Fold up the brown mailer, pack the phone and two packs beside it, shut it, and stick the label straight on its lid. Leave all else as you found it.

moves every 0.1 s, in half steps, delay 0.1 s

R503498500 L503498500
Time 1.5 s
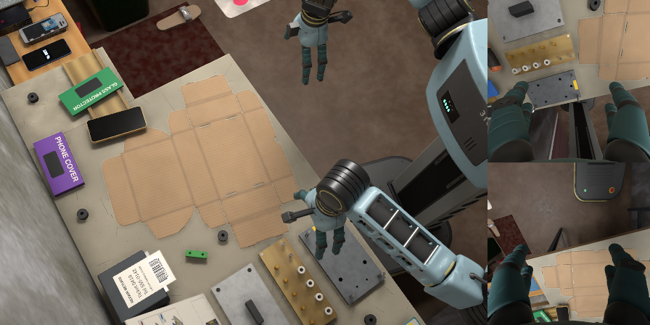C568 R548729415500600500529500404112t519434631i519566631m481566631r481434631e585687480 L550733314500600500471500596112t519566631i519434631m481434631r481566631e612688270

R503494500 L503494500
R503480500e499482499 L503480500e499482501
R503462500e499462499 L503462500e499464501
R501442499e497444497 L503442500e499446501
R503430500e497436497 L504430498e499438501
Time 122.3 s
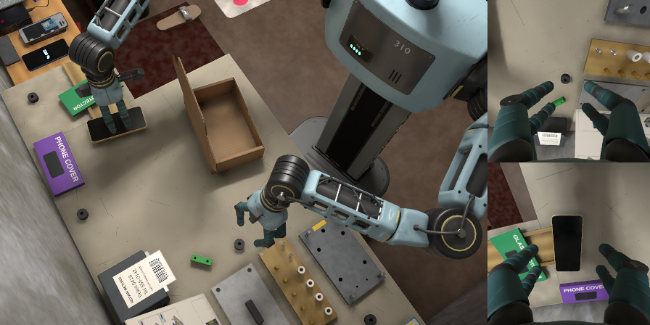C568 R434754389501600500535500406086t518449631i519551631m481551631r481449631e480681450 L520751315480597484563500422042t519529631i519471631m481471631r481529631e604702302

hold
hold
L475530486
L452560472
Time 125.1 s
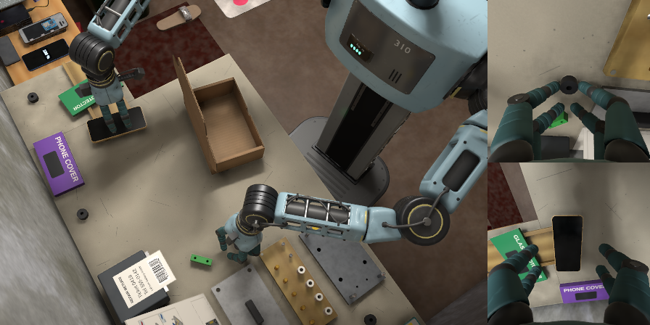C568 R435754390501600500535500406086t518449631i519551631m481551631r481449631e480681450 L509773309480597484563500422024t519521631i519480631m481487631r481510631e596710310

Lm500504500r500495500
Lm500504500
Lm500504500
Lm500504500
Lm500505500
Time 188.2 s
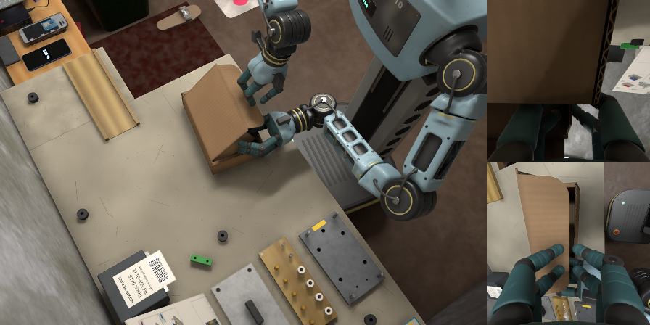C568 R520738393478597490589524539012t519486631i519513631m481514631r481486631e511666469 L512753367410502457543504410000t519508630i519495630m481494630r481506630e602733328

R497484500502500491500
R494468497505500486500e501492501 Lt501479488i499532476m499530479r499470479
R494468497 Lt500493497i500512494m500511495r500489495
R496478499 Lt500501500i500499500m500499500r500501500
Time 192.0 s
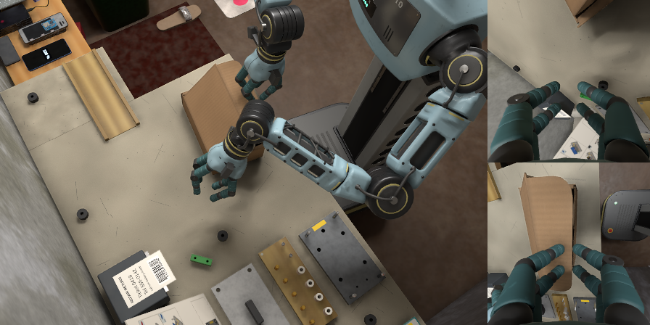C568 R519734393484598493590518539011t518487631i519513631m481514631r481486631e511665470 L492748338458585469590536478024t519520631i519480631m481480631r481520631e585722328

Rt501499501 L461524584540478483500
Rt501499500r500501499 L464526587542478481500
L464526587542478481500
Rt500499500 L464528587542478481500
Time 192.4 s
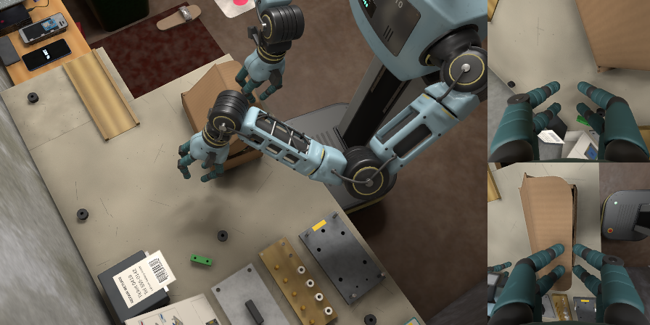C568 R519734393484598493590518539011t519486631i519513631m481514631r481487631e511665470 L485752351470594485595530497024t519520631i519480631m481480631r481520631e574721338

Rr500499501 L463526588542478481500
Rr500499501 L464528587542478484500
L464526587542478484500
L468528582539480484500
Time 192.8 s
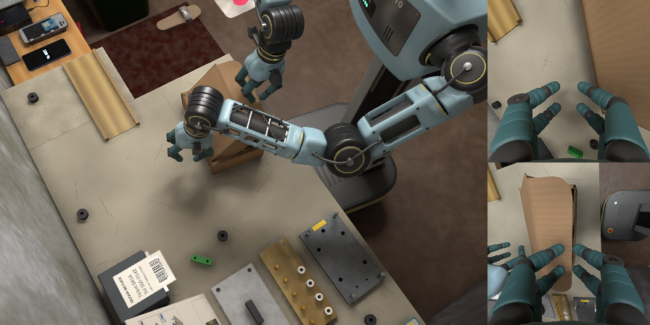C568 R519734393484598493590518539011t519486631i519513631m481514631r481486631e511665470 L479757365481598504597519514024t519520631i519480631m481480631r481520631e565719349

L486520563529486489500
L506514544517492494500
Rt499499501 L515506522
Rr500499500
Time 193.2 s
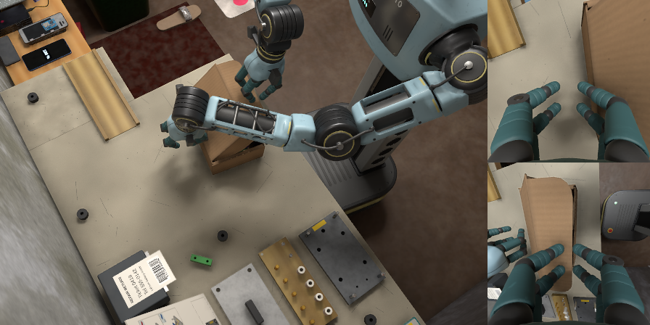C568 R519734393484598492590518539011t519486631i519513631m481514631r481486631e511664470 L477760375486597518597509524024t519520631i519480631m481480631r481520631e560715357

L509500502
hold
hold
Rt500499500
R500504500497500506500
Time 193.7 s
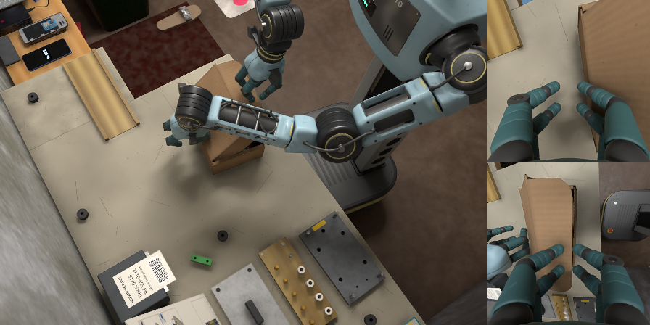C568 R519734393484598493590518539011t518486632i519513631m481514631r481486631e511664470 L478761376486597518597509524024t519520631i519480631m481480631r481520631e561717357

R500510500494500519500 L501500499
R500518500487500532500t500499500
R504526501483500539500
R506530503481498545500
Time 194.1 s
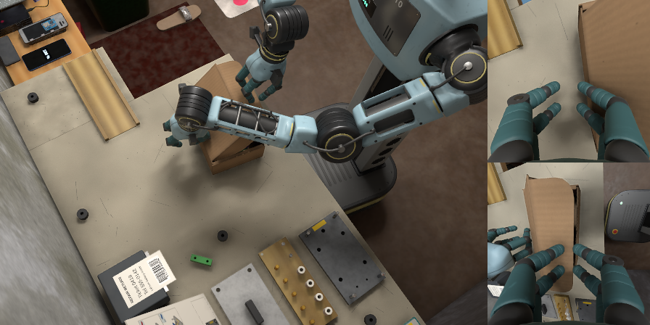C568 R518735393477597490589525538011t518486631i519514631m481514631r481486631e511664470 L478761376486597518597509524024t519520631i519480631m481480631r481520631e561717357

R507532504479498546500
R506534503479498546500
R506538503479500546500 L503500503499500504500
R504540501481500542500 L504498501496500510500
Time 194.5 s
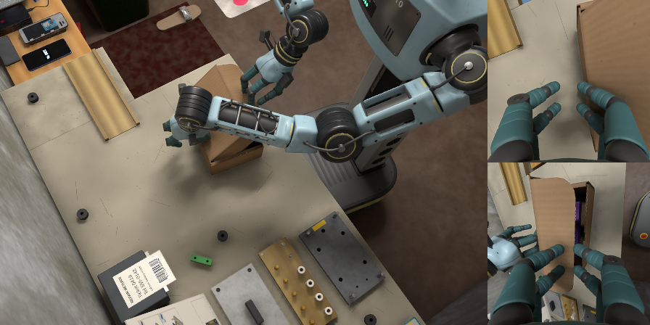C568 R519739393454587480579550535012t518486631i519514631m481514631r481486631e513662467 L478761376486597518597509524023t519519631i519480631m481480631r481520631e561717357

R503542500483500536500t501499501 L506498503494500516500
R501546499487500526500r500500501e511522453 L509498502490500523500t500502500
R499550499494500516500 L510496504487500529500t500503501
R496550499 L512496505483500536500r500502501e547548467
